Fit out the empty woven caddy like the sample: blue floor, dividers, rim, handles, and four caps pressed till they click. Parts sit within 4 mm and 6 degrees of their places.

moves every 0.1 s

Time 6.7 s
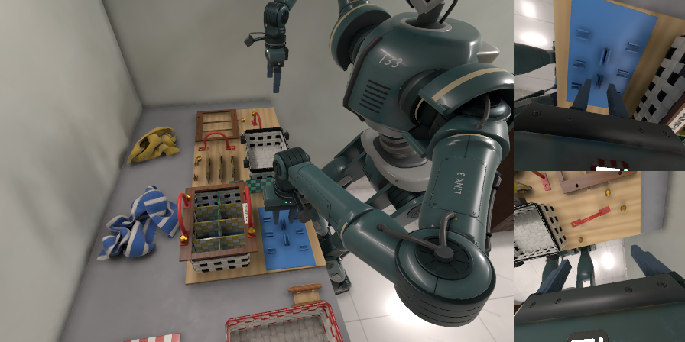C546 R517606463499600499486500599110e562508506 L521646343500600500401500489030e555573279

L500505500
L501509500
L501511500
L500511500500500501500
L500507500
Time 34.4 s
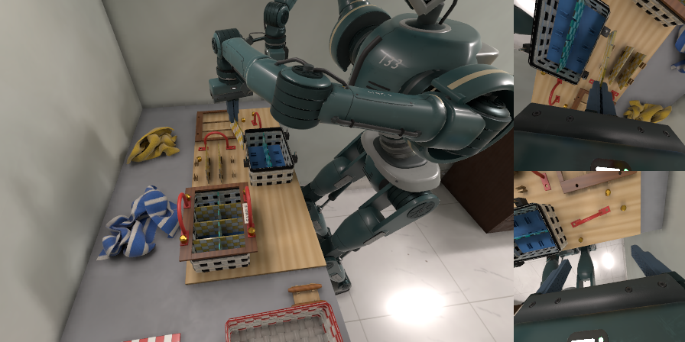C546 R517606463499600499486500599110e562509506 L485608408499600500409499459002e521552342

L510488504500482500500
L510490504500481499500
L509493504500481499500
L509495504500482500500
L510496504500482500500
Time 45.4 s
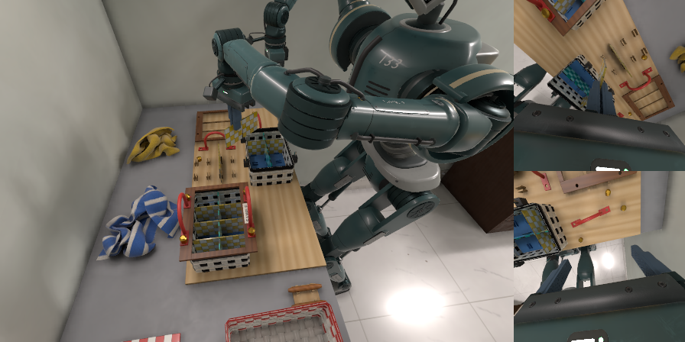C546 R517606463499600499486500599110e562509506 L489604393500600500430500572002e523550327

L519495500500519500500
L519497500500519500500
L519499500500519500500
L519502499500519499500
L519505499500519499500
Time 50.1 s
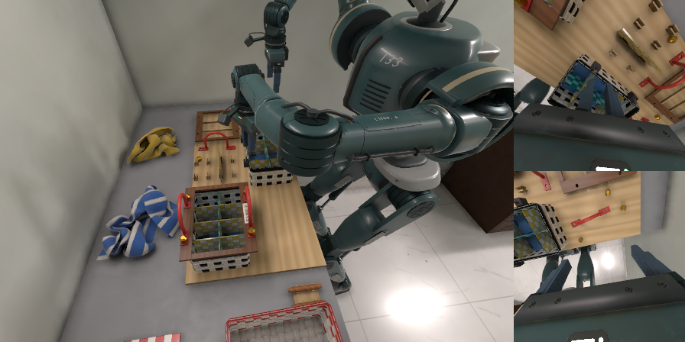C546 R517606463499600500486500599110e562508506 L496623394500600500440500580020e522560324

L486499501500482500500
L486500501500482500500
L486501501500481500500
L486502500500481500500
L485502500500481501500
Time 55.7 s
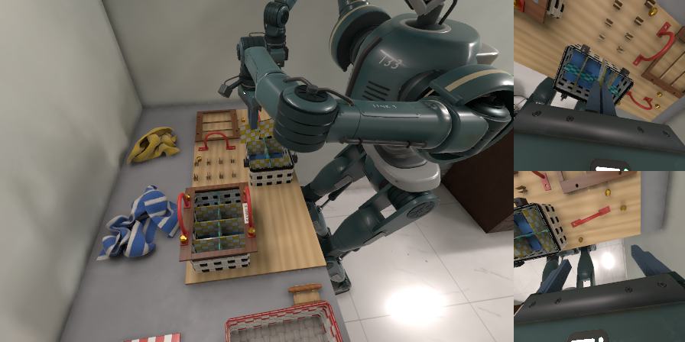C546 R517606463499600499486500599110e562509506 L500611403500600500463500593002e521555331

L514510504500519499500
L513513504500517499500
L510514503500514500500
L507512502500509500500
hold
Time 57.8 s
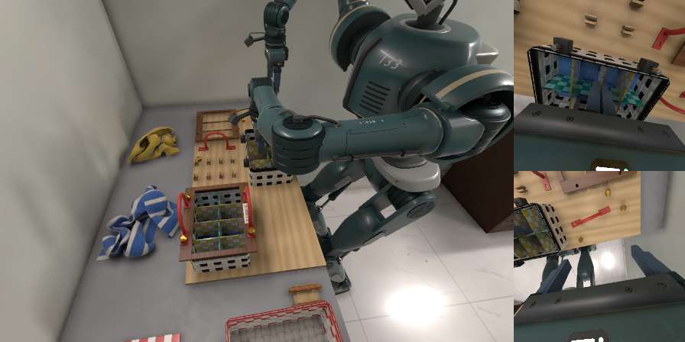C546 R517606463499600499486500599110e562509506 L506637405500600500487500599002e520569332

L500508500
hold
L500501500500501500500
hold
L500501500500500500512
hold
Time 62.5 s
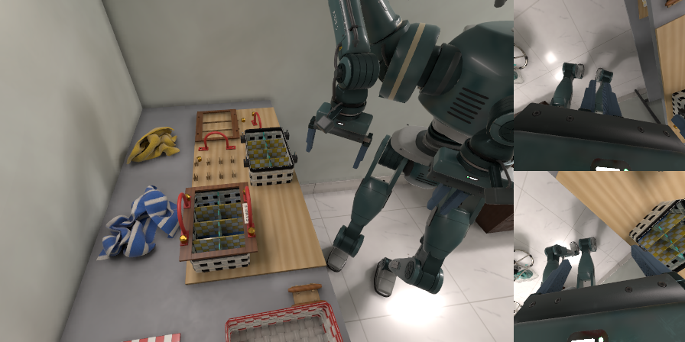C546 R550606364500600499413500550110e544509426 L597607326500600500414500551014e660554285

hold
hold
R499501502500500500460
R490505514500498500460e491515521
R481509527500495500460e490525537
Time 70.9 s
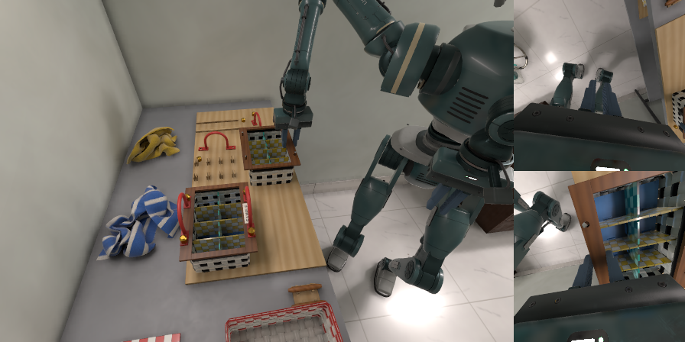C546 R530632408500600500401500487025e548523457 L597607326500600500414500551014e660553285

hold
R500500500501500500513
hold
hold
R500500500
R500499500
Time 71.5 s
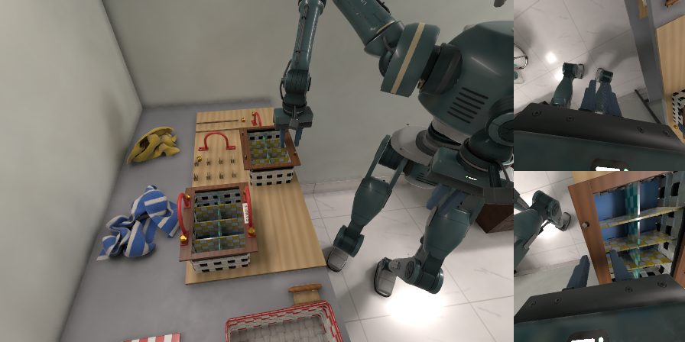C546 R530633408500600501401500487038e548523457 L597607326500600500414500551014e660553285

R500491500
R499483502
R495480510499499500500
R489483520499498500500
R483487534500497500500
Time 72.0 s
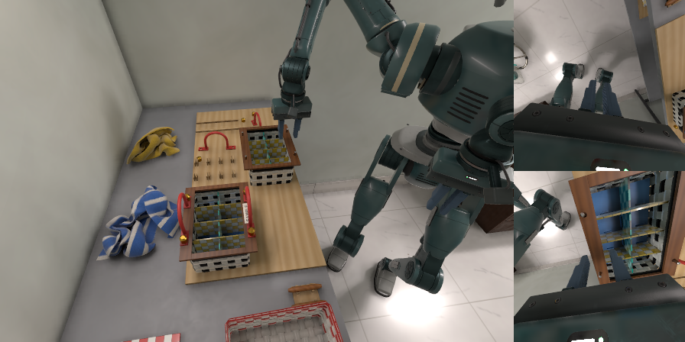C546 R527625412499600500401499486038e556520460 L597607326500600500414500551014e660553285

R478491543500496500500
R476495548500496500500
R475499549500495500500
R475502548500495500500
R475505548501495500500
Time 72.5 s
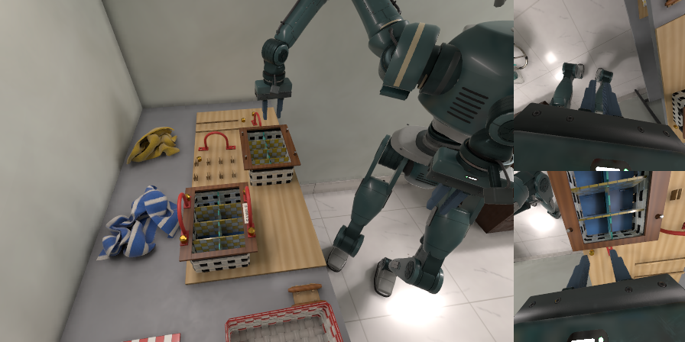C546 R514623437499600499402499478038e565522468 L597607326500600500414500551014e660553285

R476509546501496500500
R478513544501496500500
R484515533500497500500
R490514520500498500500
R495509508
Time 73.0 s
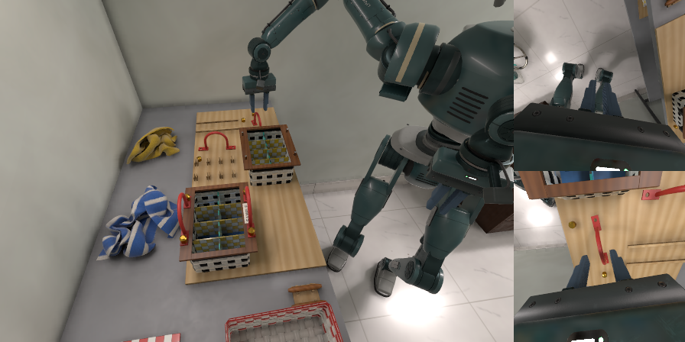C546 R505629455500600499404500473038e563531473 L597607326500600500414500551014e660553285

hold
hold
R500500500
R500501500
R499507500
R499513500501499500500
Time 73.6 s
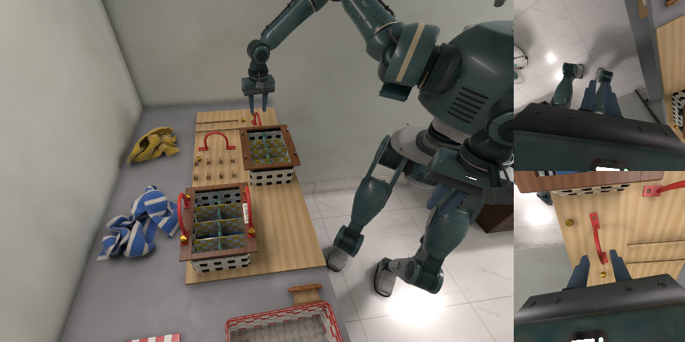C546 R504631456500600500404500472038e562532473 L597607326500600500414500551014e660553285

R499515500
R500513500
R500508500
R500503500
hold
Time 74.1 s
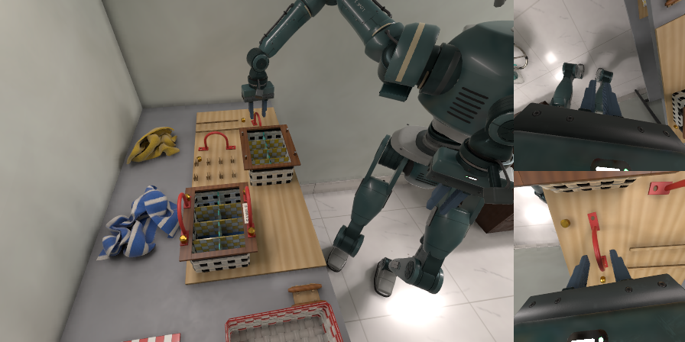C546 R503637456500600501404500471038e559534472 L597607326500600500414500551014e660553285

hold
R500500500500500500462
hold
hold
hold
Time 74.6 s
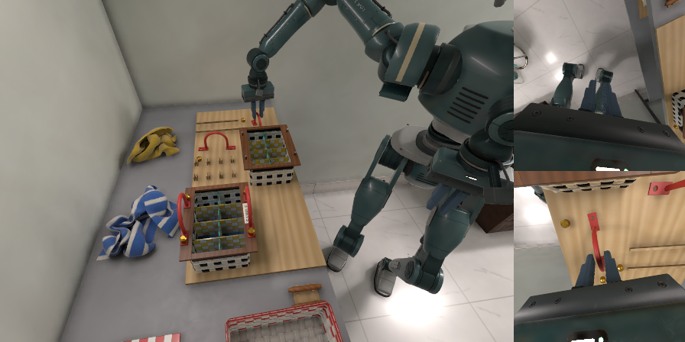C546 R503637456500600501404500471014e559534472 L597607326500600500414500551014e660553285

hold
hold
hold
hold
R500492500
R500478500
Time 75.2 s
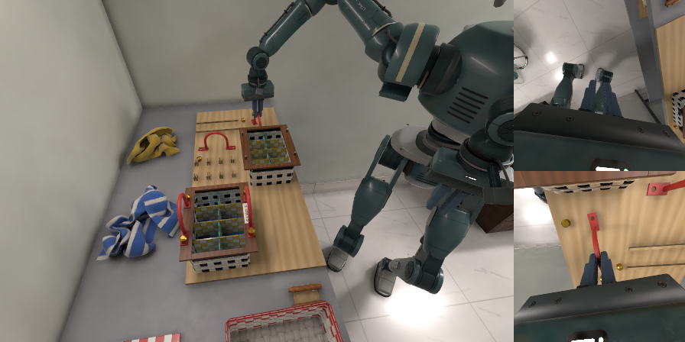C546 R503635456500600501404500471008e560533472 L597607326500600500414500551014e660553285

R500463498
R498452495e518481497
R496450488499501500500e513481494
R493454477499502500500
R489462467500503500500
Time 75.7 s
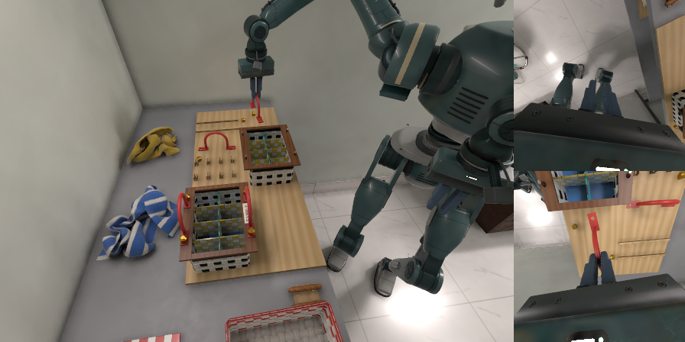C546 R501610449499600500404499473008e567524470 L597607326500600500414500551014e660553285

R486470459500503500500
R484478454500504499500
R483485451500505500500
R482491449500505500500e470499479
R482496448499504500500e468502477
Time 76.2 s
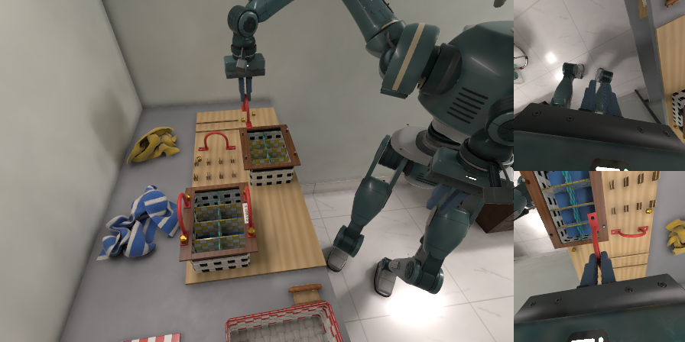C546 R493601424500600501402500481008e556522462 L597607326500600500414500551014e660553285

R482502449499504500500e467507478
R483508451499504501500e467511478
R485513459500504501500
R490515472
R495512485499501500500
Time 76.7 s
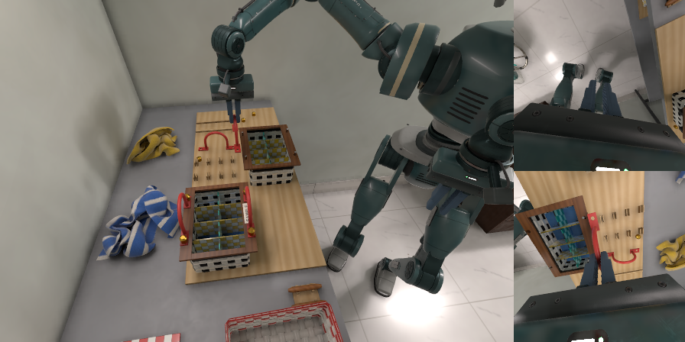C546 R486606403500600501401500487008e540527450 L597607326500600500414500551014e660553285

R498506495
R499501499
hold
hold
R507501502501500500500
R513502503
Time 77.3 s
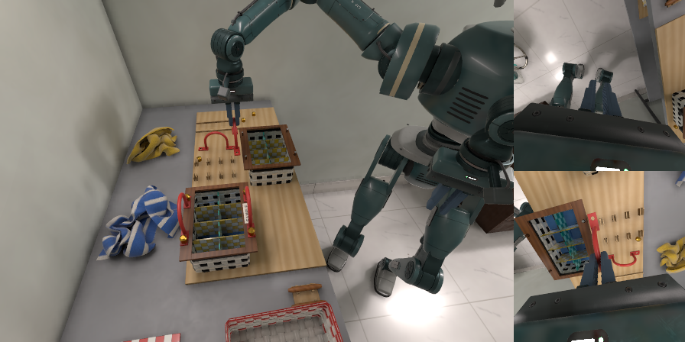C546 R487607402500600500401500487008e539528450 L597607326500600500414500551014e660553285

R515502503
R514503502
R509506501
R504510501
R500513500
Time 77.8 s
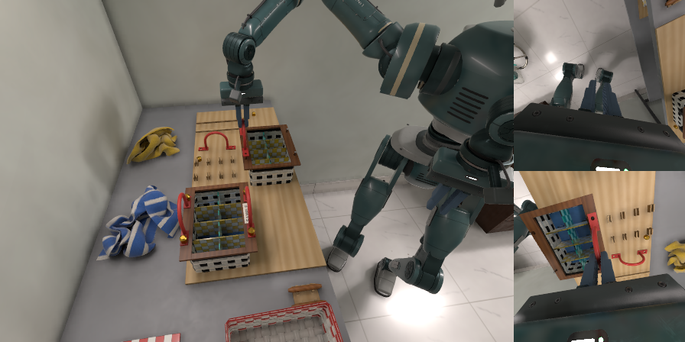C546 R492610403500600501401500487008e542526452 L597607326500600500414500551014e660553285

R500514500
R500509500
hold
hold
R500500500500500500520
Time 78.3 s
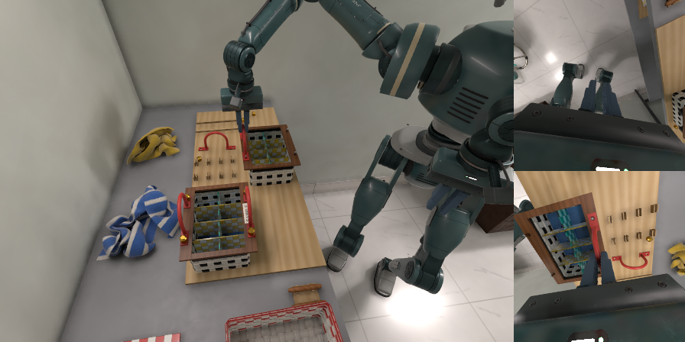C546 R492614403500600501401500487008e540528452 L597607326500600500414500551014e660553285

hold
hold
hold
R500498500
R500489500e504493498
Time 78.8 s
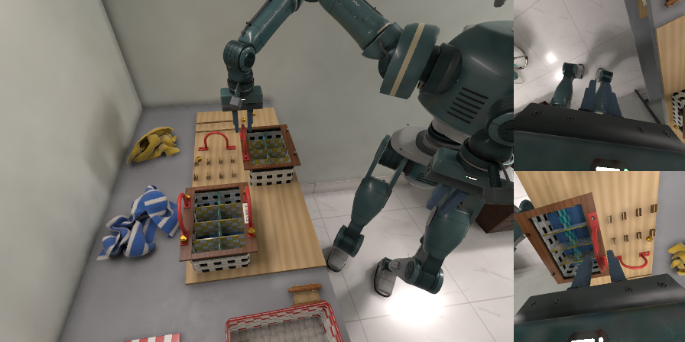C546 R492613403500600501401500487028e540528452 L597607326500600500414500551014e660553285

R499479501500499501500
R496479503501495500500
R493484505500490500500
R491492508500485500500
R490498510500483500500
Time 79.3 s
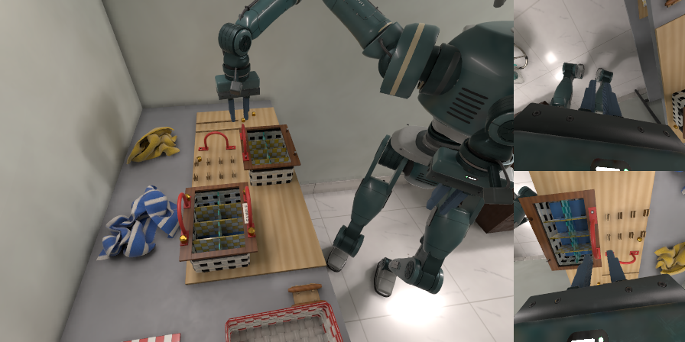C546 R489605406499600501404500471028e543526453 L597607326500600500414500551014e660554285

R489502510500482499500
R489504509500482500500
R489506510500482500500
R489506510500482500500
R488507510500482500500
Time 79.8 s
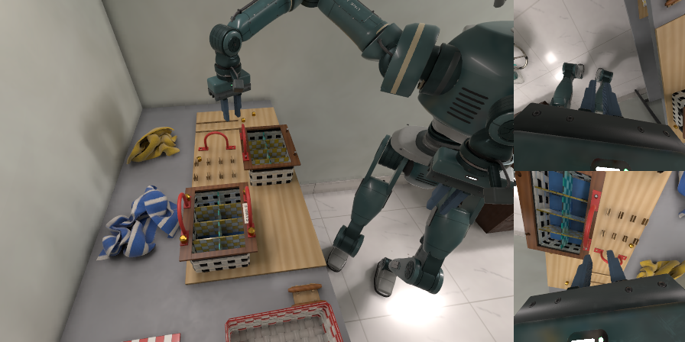C546 R483608411500600501419500441028e541532455 L597607326500600500414500551014e660554285

R489509510500482500500
R489509511500482500500e496507500
R489510510500482500500
R489510510500482500500
R489511510500482500500
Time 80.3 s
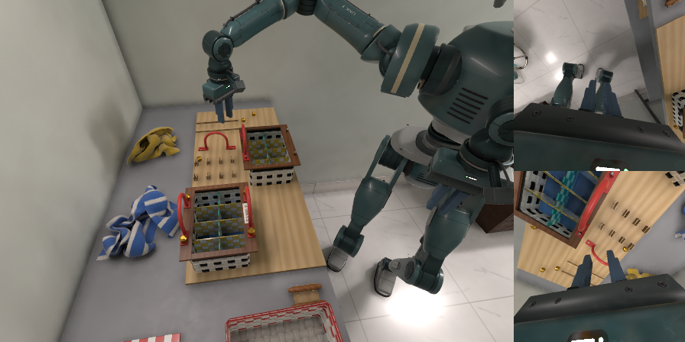C546 R477613417500600501443500418028e538537456 L597607326500600500414500551014e660554285

R489511510500482500500
R488512510500482500500
R489513510500482500500
R489513510500482500500
R489514510500482500500
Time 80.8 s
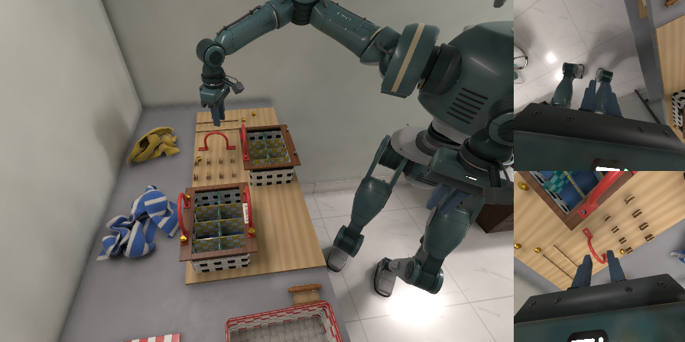C546 R471620422500600500474500404028e535543456 L597607326500600500414500551014e660554285

R489515510500482500500
R489516510500482500500
R489517510500482500500
R490518508500485500500
R493517506500489500500
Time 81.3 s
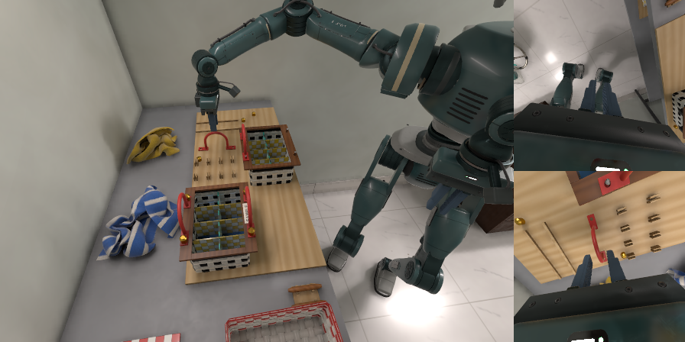C546 R466629426500600500504500400028e532550454 L597607326500600500414500551014e660554285

R497511503500494500500
hold
R500500500
hold
R500501500
R500506500
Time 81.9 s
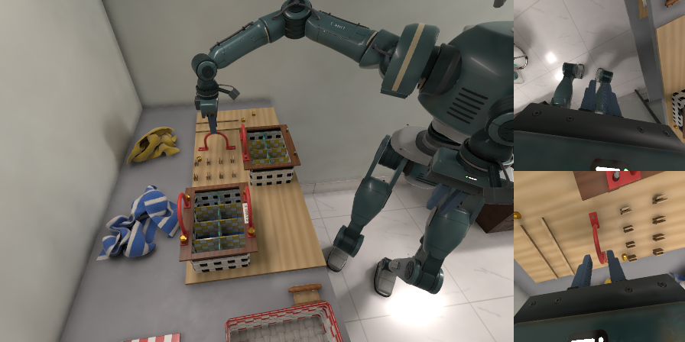C546 R465631427500600500507500400028e531551454 L597607326500600500414500551014e660554285

R501512500
R501515500
R500514500
R500508500
hold
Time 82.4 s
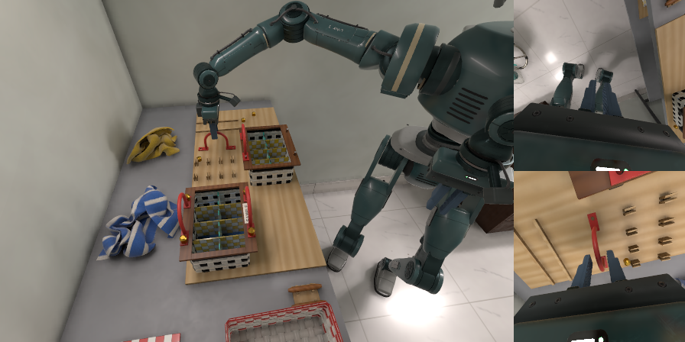C546 R465637427500600500507500400028e530554453 L597607326500600500414500551014e660554285

hold
hold
R500500501500500500472
hold
R500500500
hold
